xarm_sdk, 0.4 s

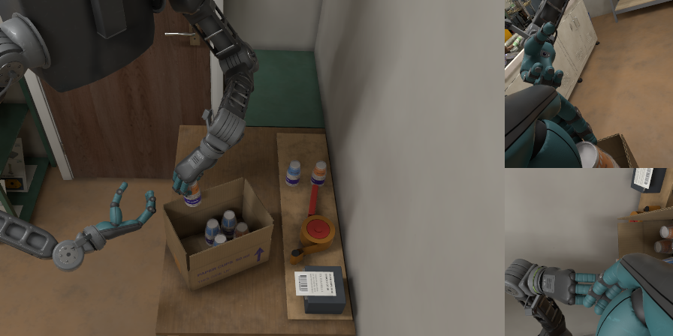R 300 -135 384, -41 79 45, 65 60 -46, 53, tips 15 13 124, 21 81 126, 4 81 125, -12 81 122. L 326 15 315, -15 8 -99, 16 99 5, 35, tips 16 -21 124, 21 -69 126, 4 -72 126, -13 -65 121. Base. Camera 1010 -547 1398, -42 50 -76, 74 68 5
right.set_servo_cartesian([299.6, -134.5, 384.4, -46.1, -49.8, -8.8])
right.set_gripper_position(466)
right.move_thumb(15.1, 13.1, 124.4)
right.move_index(21.2, 80.7, 125.9)
right.move_middle(3.9, 80.6, 125.3)
right.move_ring(-12.4, 81.2, 121.7)
left.set_servo_cartesian([325.7, 14.8, 314.9, 176.9, -8.9, 171.5])
left.set_gripper_position(309)
left.move_thumb(15.8, -20.7, 124.4)
left.move_index(20.8, -69.1, 125.6)
left.move_middle(4.1, -72.3, 125.9)
left.move_ring(-12.7, -64.7, 121.5)
base.move(0.0, 0.0, 0.0)

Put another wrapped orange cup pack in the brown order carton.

right.set_servo_cartesian([299.2, -133.8, 384.1, -46.1, -49.8, -8.8])
right.set_gripper_position(468)
right.move_thumb(14.9, 13.4, 124.4)
right.move_index(21.2, 80.2, 125.1)
right.move_middle(3.9, 80.4, 125.2)
right.move_ring(-12.4, 81.6, 121.7)
left.set_servo_cartesian([324.9, 9.0, 314.9, 177.1, -8.7, 170.2])
left.set_gripper_position(178)
left.move_thumb(15.7, -27.7, 123.4)
left.move_index(20.9, -65.0, 124.7)
left.move_middle(4.6, -67.6, 124.5)
left.move_ring(-12.7, -65.2, 121.9)
base.move(0.1, 0.1, 0.0)
